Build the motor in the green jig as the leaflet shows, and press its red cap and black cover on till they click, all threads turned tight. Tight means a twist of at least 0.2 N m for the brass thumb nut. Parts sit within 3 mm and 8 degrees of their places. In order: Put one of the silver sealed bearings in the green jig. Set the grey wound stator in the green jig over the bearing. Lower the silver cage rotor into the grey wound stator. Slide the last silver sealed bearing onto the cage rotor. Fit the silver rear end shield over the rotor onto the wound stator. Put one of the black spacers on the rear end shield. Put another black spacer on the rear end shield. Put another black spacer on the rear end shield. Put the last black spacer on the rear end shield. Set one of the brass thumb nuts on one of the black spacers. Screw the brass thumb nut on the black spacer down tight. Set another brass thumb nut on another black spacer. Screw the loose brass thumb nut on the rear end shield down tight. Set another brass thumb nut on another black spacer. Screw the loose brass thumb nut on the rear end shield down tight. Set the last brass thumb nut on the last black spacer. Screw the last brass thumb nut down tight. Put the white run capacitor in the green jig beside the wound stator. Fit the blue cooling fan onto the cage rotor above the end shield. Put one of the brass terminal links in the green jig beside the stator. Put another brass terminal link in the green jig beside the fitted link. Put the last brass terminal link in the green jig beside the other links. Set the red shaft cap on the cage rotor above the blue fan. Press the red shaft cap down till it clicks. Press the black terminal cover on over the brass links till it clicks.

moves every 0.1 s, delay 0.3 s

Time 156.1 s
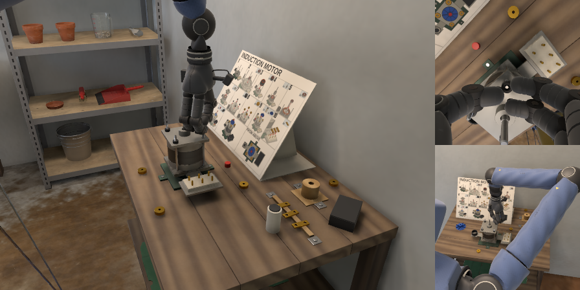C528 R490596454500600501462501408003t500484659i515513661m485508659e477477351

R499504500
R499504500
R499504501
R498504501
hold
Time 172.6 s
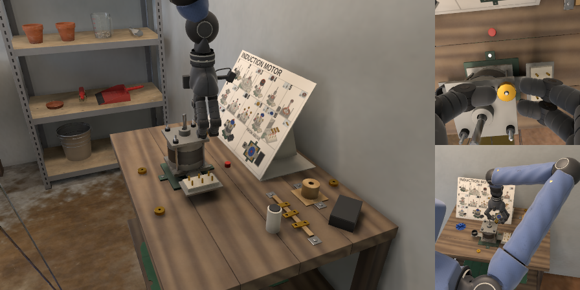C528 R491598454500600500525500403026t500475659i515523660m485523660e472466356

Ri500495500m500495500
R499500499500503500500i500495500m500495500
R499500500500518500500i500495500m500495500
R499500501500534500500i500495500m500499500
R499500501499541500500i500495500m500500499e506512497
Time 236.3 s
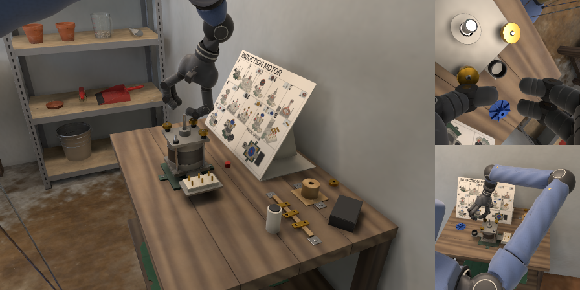C528 R475594480461590516416457534024t500477658i515523660m485523660e482485361

R510496488494484479500t500500501e483459524
R513502484493467473500t500505499e478453533
R511506495496462477500e481465535
R507509508499465485500t500504498e490482530
R504511508499479492500t500502499e498496520
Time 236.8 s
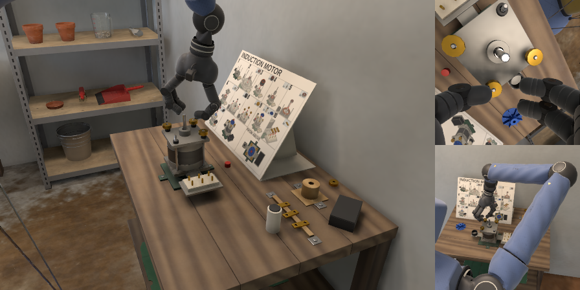C528 R480593471482598506404481520031t500470660i515523660m485523660e477474362

R501510503500493497500e502504509
R498506501
hold
hold
hold
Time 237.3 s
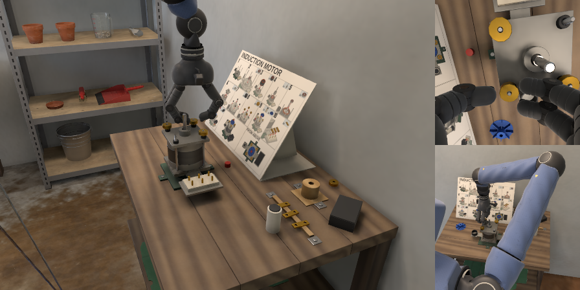C528 R484598472500600500402500479026t500475659i515523660m485523660e471464374

R499501500t500504500i500496500m500496500
R499503500t500505500i500495500
R499502500i500495500m500495500
R499501501t500499500i500495500m500495500
R498500501500502500500i500499500m500495500
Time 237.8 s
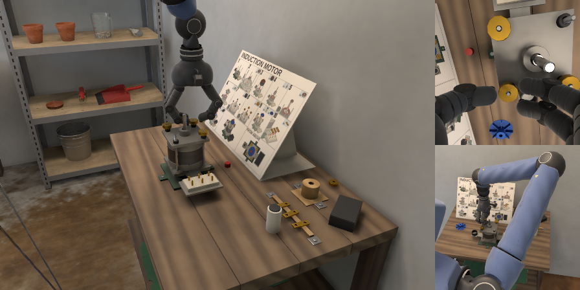C528 R484599472500600500402500479022t500477659i515522660m485522660e471464374

R498500501500505500500m500495500
R499499501500510500500i500501500m500495500
R499499501499514500500t500507497i500494498m500496498
R499499500499515500500t500513494i500489495m500492495
R499499500500515500500t500518490i500485492m500487492
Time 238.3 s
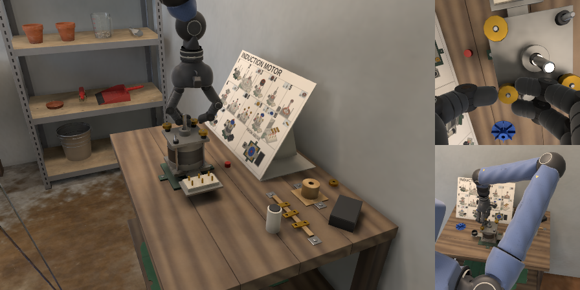C528 R484600472500600500401500485018t500477659i515518660m485516660e472465374

R499499500500515500500t500513493i500489494m500490494e503504498
R498499500500515500500t500510495i500491495m500492496
R498498500500515500500t500511494i500489494m500491495
R498499500500515500500t500513493i500488494m500490495
R498499500500515499500t500515491i500487493m500488493
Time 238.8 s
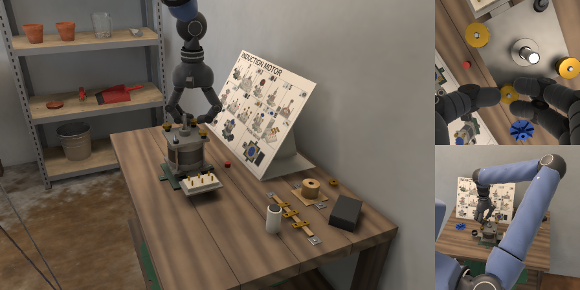C528 R484600472500600500401500514012t500480657i515516659m485514659e474468373

R498499500500515499500
R498499501500512500500
R498498501500508500500m500489494
R498498500500506500500
R498498500500505500500e500501500
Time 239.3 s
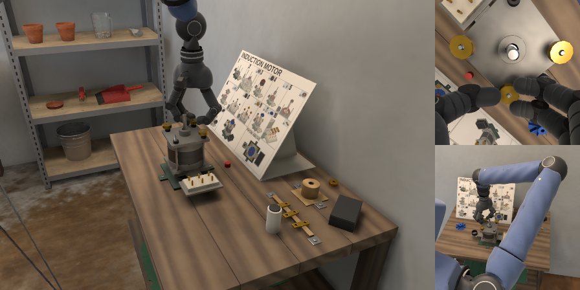C528 R484600472500600500409500540012t500481657i515516659m485513659e475470372

R498499500500505500500
R497498501500506500500
R498498501500506500500
R498499500500505500500
R497499500500505500500
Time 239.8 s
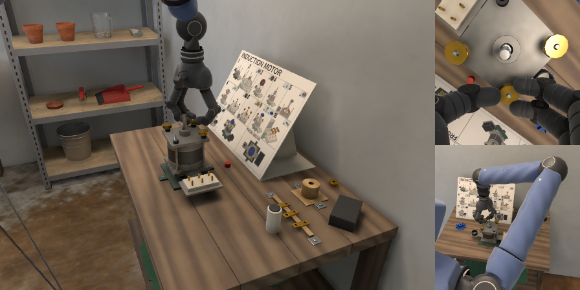C528 R484600472500600500413500550011t500481657i515516659m485513659e475471372

R497498501500506500500
R497498501500506500500
R497499501500506500500
R497499501500506500500
R497498501500505499500
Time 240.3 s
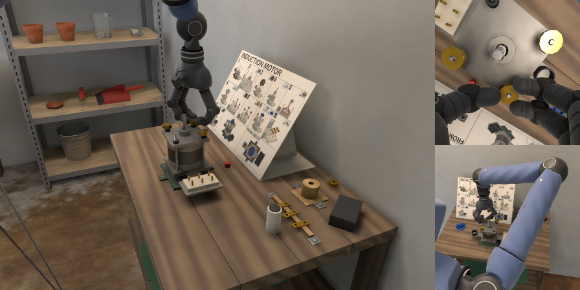C528 R484600472500600500418500558011t500481657i515516659m485513659e476472371

R499499501500498500500
hold
hold
hold
hold
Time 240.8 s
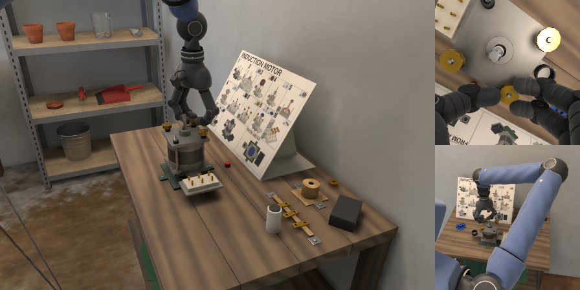C528 R484600472499600500420499560011t500481657i515516659m485513659e476473371

R498498501500507499500
R497498501500513499500
R497498501500515500500
R497498501500514500500
R497498501500509500500
hold
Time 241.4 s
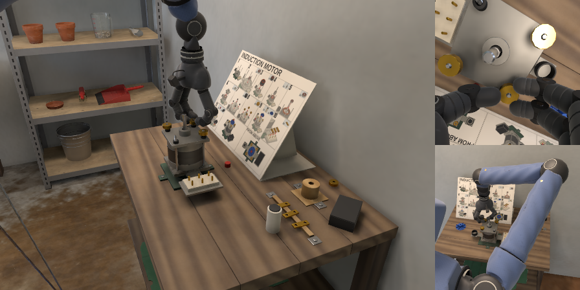C528 R484600472500600500428500569011t500481657i515516659m485513659e477473371

Rt500515492i500486492
hold
Rt500511494i500490494m500492496
Rt500504498i500496498m500497498
Rt500499500i500501500m500501500
R498497501t500498500i500502500m500502500
R498497501t500498500i500504500m500503500
R498492501t500497500i500504500m500504500e497495501
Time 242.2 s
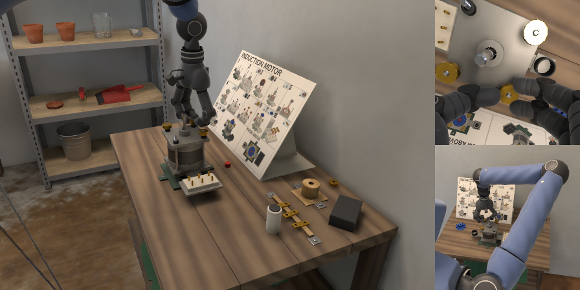C528 R484600472500600500435500576012t500480657i515516659m485514659e477475370

R499486500t500489501i500513500m500515500
R504481497i500511500
R511481492t500494501m500510501
R525485483500501500500t500499500i500503500m500503500
R537490474500502499500t500501500
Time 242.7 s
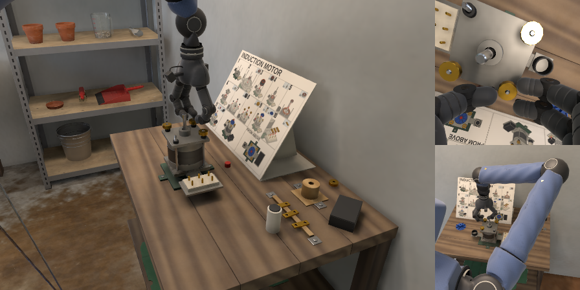C528 R484597472500600500435500576025t500474658i515522660m485521660e476472370

R544497469501502498500e500503475
R547502468501502498500e501505476
R547505469501503498500e503510479
R547508470501503497500e504513481
R547510472501503497500e504514484
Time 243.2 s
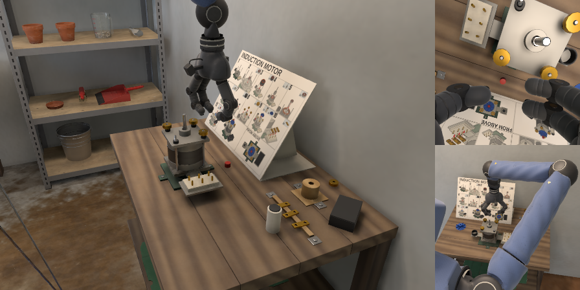C528 R500591461501600501437499578039t500468658i515530660m485530660e475470359

R548512473501503497500e505515488
R548514475501504497500e507517493
R549516477501504497500e509521495
R550518482501503497500e513533494
R551520485501503496500e514534500
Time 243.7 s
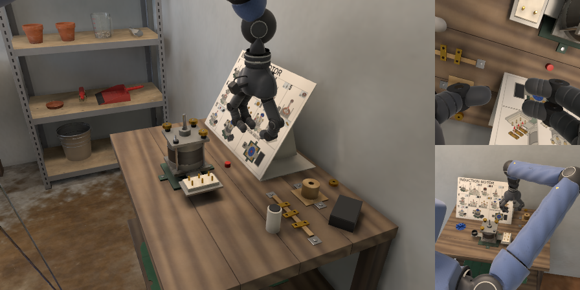C528 R527596445504600504441499581039t500468659i515530660m485530660e476476349

R550523489501503497500
R550523495501502497500
R547525505500502497500
R544526513500502497500
R535524519e512534537
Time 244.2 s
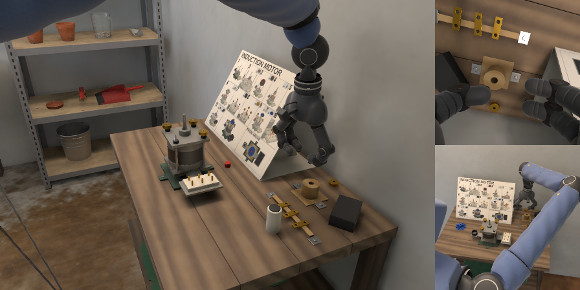C528 R556607434507600506447499585039t500468659i515530660m485530660e482490349

R524519521e510533534
R513512518
R506506513
R502501508
hold
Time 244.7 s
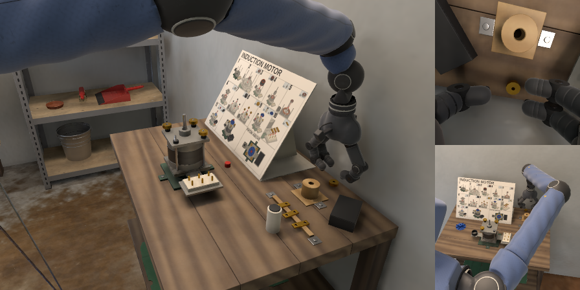C528 R579621440509599506449499586039t500468659i515530660m485530660e488506367

hold
hold
R497505501t500505500i500496500m500495500
R496510502
R497515502i500496500
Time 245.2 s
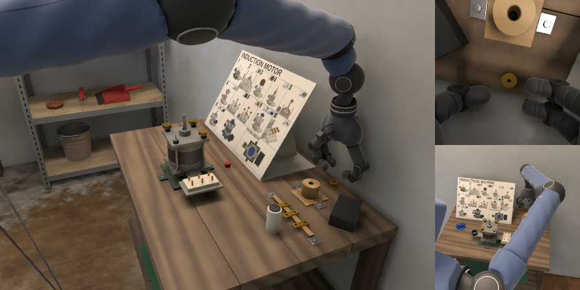C528 R581623444510599506449500586039t500468659i515530660m485530660e489508371

R497516502t500503500i500496500m500495500
R498512501i500496500
R498506500t500503500i500496501m500496501
R498502500t500503500i500496501m500496501
Rt500503500i500496500m500495500
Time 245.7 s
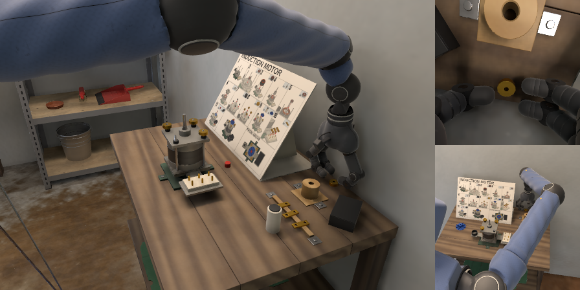C528 R580630444510599506449500586029t500473659i515526659m485524660e490512371

Rt500498500i500495500m500495500
Ri500495500m500495500
Ri500495500m500495500
Ri500495500m500495500
Ri500495500m500495500
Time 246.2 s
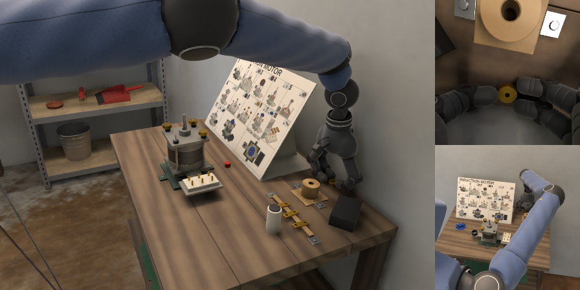C528 R580632444510599506449500586019t500477659i515519660m485518660e490514371

Ri500495500m500498500
Ri500495500m500500499
Rt500504499i500500499m500499499
R497496499t500506499i500499499m500497499
R494490497t500506498i500498498m500497499
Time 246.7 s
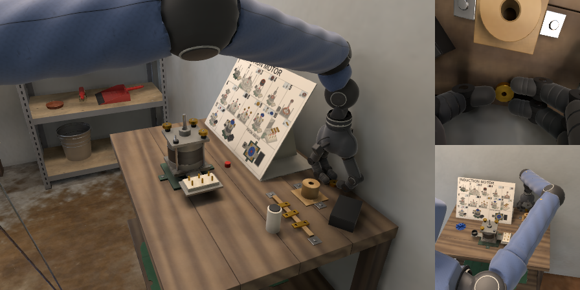C528 R580632444510599506449500586016t500473659i515512660m485512661e490514371

R485480492t500505498m500496498
R473471486500499500500i500496497m500495497
R463464483500497501500t500505498e491473464
R456463484500495501500i500495497m500494497e489470465
R451464488499493502500t500506498e488474467
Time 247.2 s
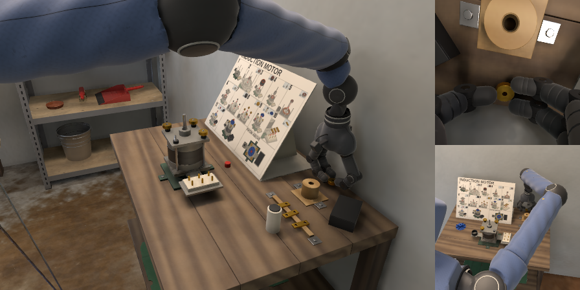C528 R577628442510599506449500586015t500476659i515513661m485512661e489510366

R447466492499491503500e489479471
R445470495498490503500m500494496e489480476
R444473499498489503500i500494497e489480481
R442475502498488503500e489482484
R441478505498487504500e491485490
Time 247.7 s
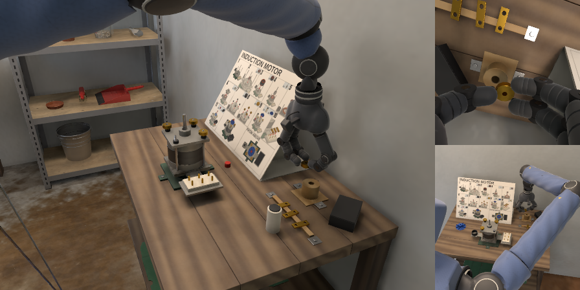C528 R553609435509599507440500580014t500476659i515513661m485512661e483494344

R441481507498486504500e492486494
R440483510497486503500e493485498
R439484512497486503500e495487502
R439487514497487503500e496487506
R439490516498488503500e497489509
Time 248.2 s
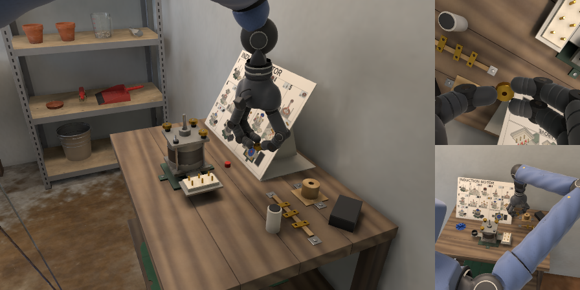C528 R522597435505600505423501564014t500476659i515513661m485512661e476483335

R440492517498488503500e499491513
R445495516498491502500e501494514
R453497515499494502500e502497514
R464499512499497502500e502498511
R476500508e502500507
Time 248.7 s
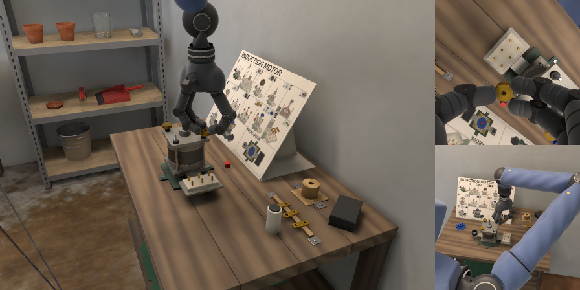C528 R489591442502600501410501544014t500476659i515512661m485512660e473475338

R486501504
R494500502
hold
hold
hold
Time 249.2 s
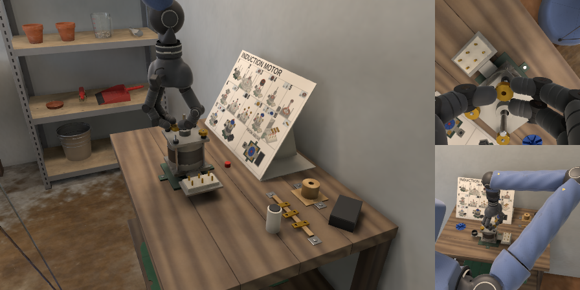C528 R472591447501600500408501539014t500476659i515512661m485512660e474473344

R498499501501500498500
R498499501503500495500
R498499501504500493500
R498499500504500492500
R498500500503500493500
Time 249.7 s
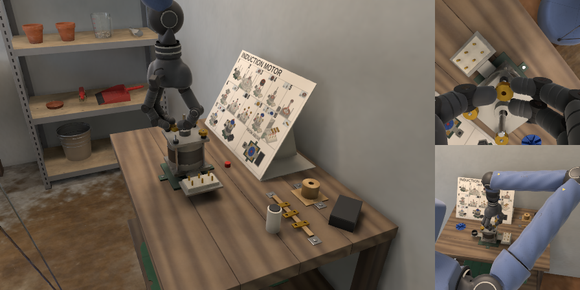C528 R472591447501600501408501539014t500475659i515512661m485512660e474473344

R498500501502500495500
R498501501501500497500
R499502500
R499504500
R499504500
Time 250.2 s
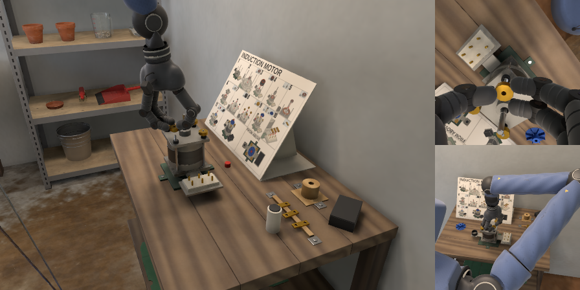C528 R472592447513599507408510539014t500475659i515512661m485512660e473473340

R498504501
R498504501
R499504501
R499505501
R498504501e501503498
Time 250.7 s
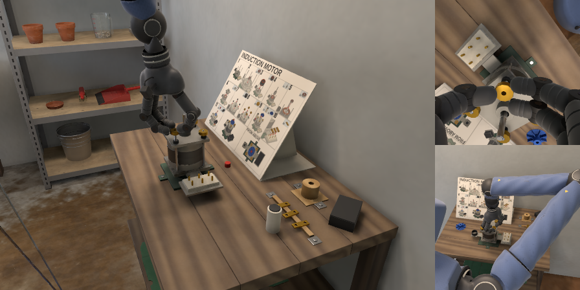C528 R472594447514599507409510539014t500475659i515512661m485512660e474475341

R498502500e500501498
R498500501
hold
hold
Rt500504498i500498499m500498499
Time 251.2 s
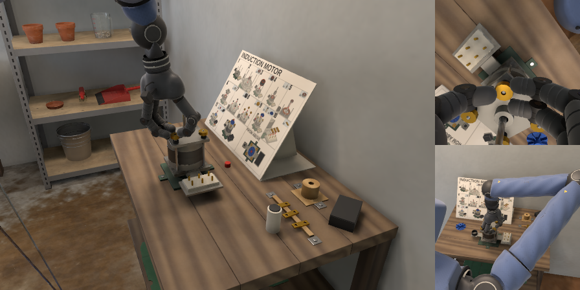C528 R472597447514599507409510539014t500475660i515512660m485511660e474475341

R498499501t500501500i500499500m500499500
Rt500498500i500502500m500502500
R499497501500500502500t500497500i500503500m500503500
R502491500499500514500t500495500i500505500m500505500
R502485500498499527500t500495499i500510500m500511500
R494486504504499532500t500500499i500509500e505524479
R485490508510500531500t500504499
R483495506509500522500
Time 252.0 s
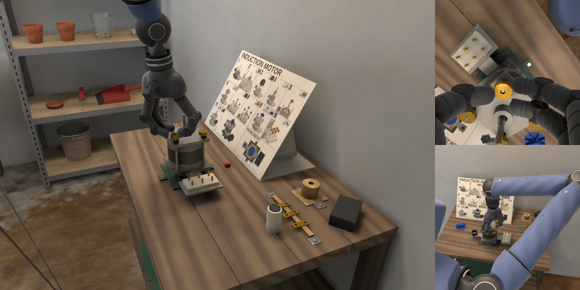C528 R472596447505600506408503539020t500472660i515515660m485514660e474477340

R485500502506500513500t500503500
R485503499503500506500
R484504495t500501500
R480504499
R479504506
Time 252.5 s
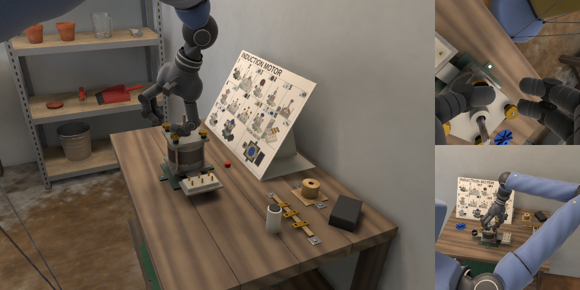C528 R466592449461591516416458535027t500474658i515523660m485523660e477490329

R485504515t500501501
R493503520e506503515
R503503519
R512502514
R517500504
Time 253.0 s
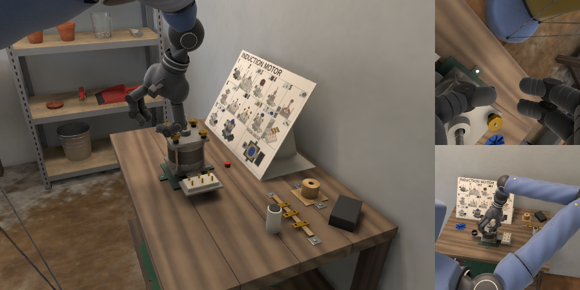C528 R458592450461591516416458535025t500476658i515524660m485523660e478492329

R517500494t500497501
R512500486t500495502
R504501480
R493502480t500493503
R484503485e496503484
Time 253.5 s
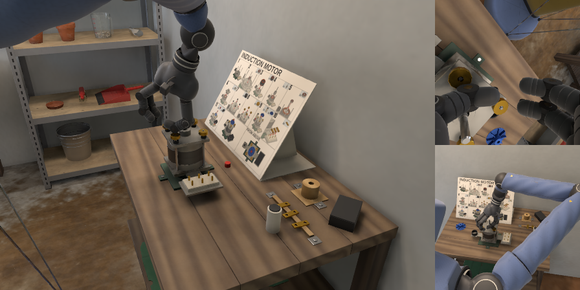C528 R464593456460590517417457534021t500479657i515524660m485523660e479491334

R480503496t500495502
R480503506
R485504514
R493504519
R503504519t500499501
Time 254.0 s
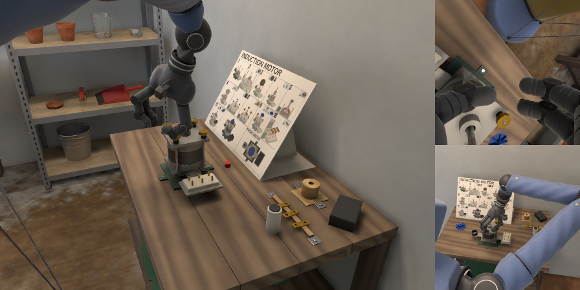C528 R461592448461591517416458534027t500474659i515524660m485523660e477490327

R511504514t500500501
R516503504
R517502495e499502496
R512502486e496501488
R503502480t500495502
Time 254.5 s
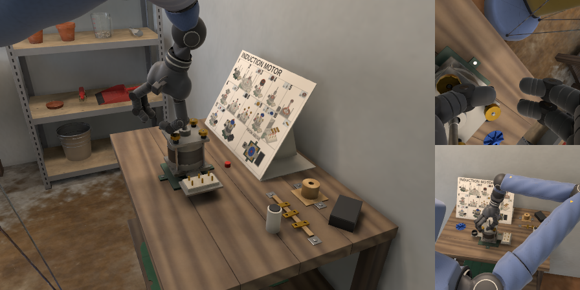C528 R460593456461591516416458535026t500475658i515524660m485523660e479491334

R492503480t500494502
R483503485
R479504496t500497502
R479504506
R485504515t500500501
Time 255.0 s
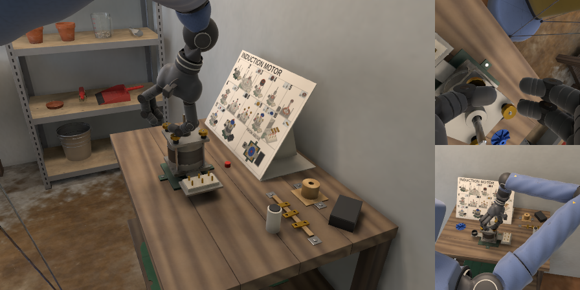C528 R465592450461591517416458534026t500474659i515524660m485523660e477490329

R493504520
R503504519t500500501e506503515
R511504514t500500501
R516502504
R517501495
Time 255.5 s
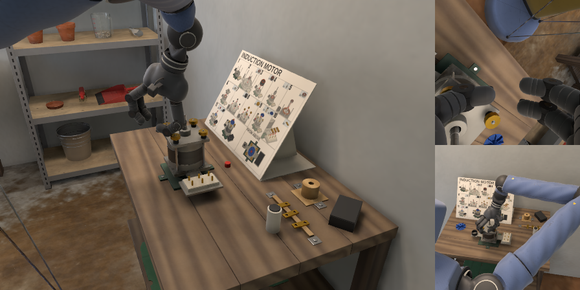C528 R457593453462591516416458535027t500474659i515524660m485523660e478491331

R513501486
R504502480t500494502
R492503480
R483503485t500495502
R479504495e499505492
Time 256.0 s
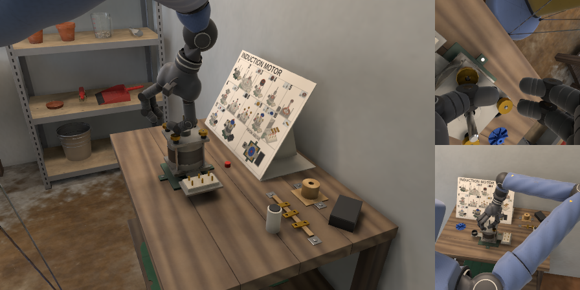C528 R465593454460590517416457534023t500478658i515524660m485523660e479491333

R480504506t500497501
R485504514t500498501
R493504519
R503505519t500500501
R511505514
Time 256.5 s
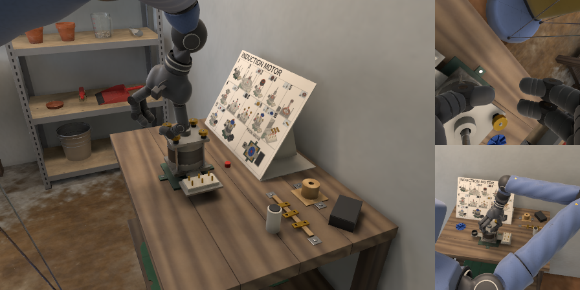C528 R459593449462591517416458535028t500473659i515524660m485523660e477490328

R515505505t500499501
R517504495
R512504486e497503487
R503504480t500494502
R492504479
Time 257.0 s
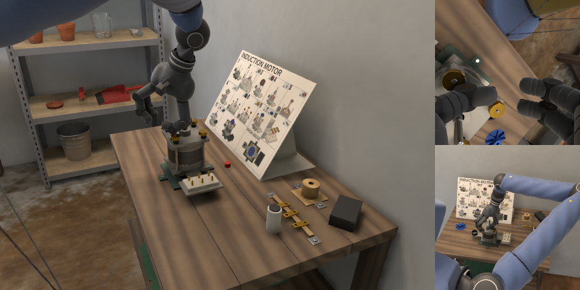C528 R462593456461591516416458535024t500477658i515524660m485523660e479491335

R482505483t500495502
R477506495t500497502
R478506507
R484506516t500499502
R492506521
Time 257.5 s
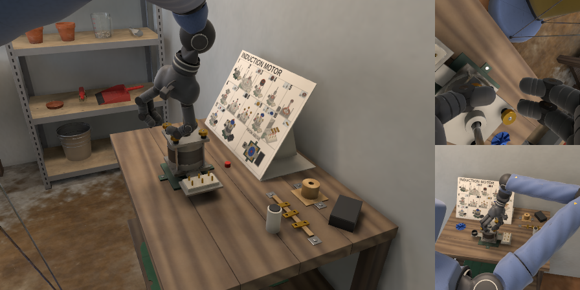C528 R463593448462591516416459534027t500474658i515524660m485523660e477491327

R502506521t500501502e507506516
R511506516t500500502
R517504506t500498502
R518502495t500496502
R513499484
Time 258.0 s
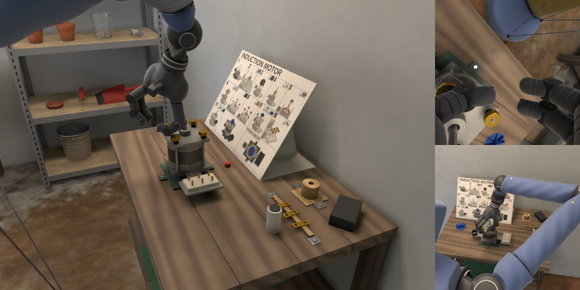C528 R458593454462591516416459536025t500476658i515524660m485523660e479491333

R506497479500500500500t500492503
R504496482497501495500t500491503
R507494488495498488500t500493502
R512497487494483479500t500499499e490461520
R513502485494467473500t500503498
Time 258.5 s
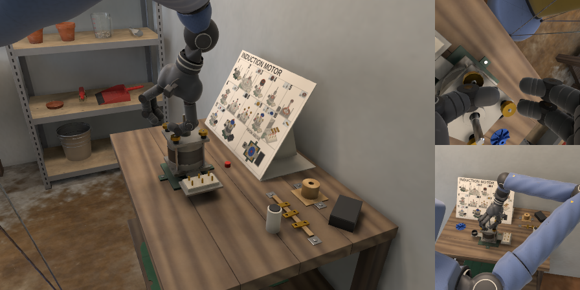C528 R466593452461591516416458534024t500477659i515524660m485523660e478491331

R510506496496462476500
R506509508498465485500
R503511508499479493500
R501510504500493497500
R499505501
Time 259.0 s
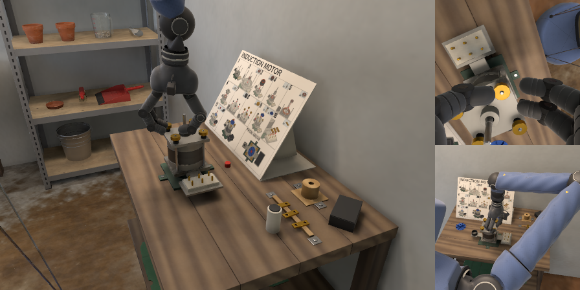C528 R472594445493600501400493499027t500474659i515524660m485523660e473474341

hold
hold
hold
R499501500t500504500i500495500m500496500
R499503500t500505500m500495500
